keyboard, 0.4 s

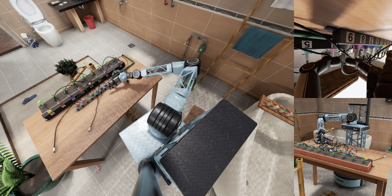R -353 751 670, -96 23 13, -13 0 -99, 11, tips 0 -18 158, 30 125 157, 0 16 161, -30 125 157. Base. Camera 831, 0 87 49, 100 0 0

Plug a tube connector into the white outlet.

> f1 s2 x11 thumb 0 14 -10 index 0 -6 6 middle 0 -22 -16 ring 0 -7 6
